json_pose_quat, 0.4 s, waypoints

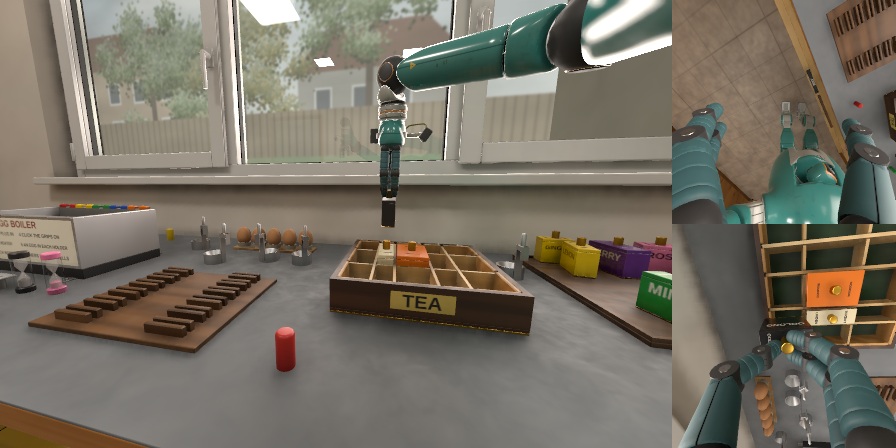R 479 -568 191, 4 -6 -100, -50 86 -8, 3, tips 0 -10 145, 12 11 146, -12 9 146. L 486 145 416, 0 0 -100, 0 -100 0, 126, tips 0 75 145, 12 -74 147, -12 -74 147. Base. Head -46 9. Camera 165 -67 205, 69 -71 -16, -72 -70 0
{"right": {"position": [0.479, -0.568, 0.191], "rotation": [0.013, -0.259, 0.965, -0.036], "gripper": 0.003, "thumb": [0.000, -0.010, 0.145], "index": [0.012, 0.011, 0.146], "middle": [-0.012, 0.009, 0.146]}, "left": {"position": [0.486, 0.145, 0.416], "rotation": [0.000, -1.000, -0.001, 0.001], "gripper": 0.126, "thumb": [0.000, 0.075, 0.145], "index": [0.012, -0.074, 0.147], "middle": [-0.012, -0.074, 0.147]}, "base": [0.000, 0.000, 0.000], "head": [-0.801, 0.161]}

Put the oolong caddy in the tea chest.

{"right": {"position": [0.481, -0.569, 0.143], "rotation": [0.006, -0.264, 0.964, -0.040], "gripper": 0.000, "thumb": [0.000, 0.000, 0.141], "index": [0.012, 0.003, 0.143], "middle": [-0.012, 0.002, 0.143]}}
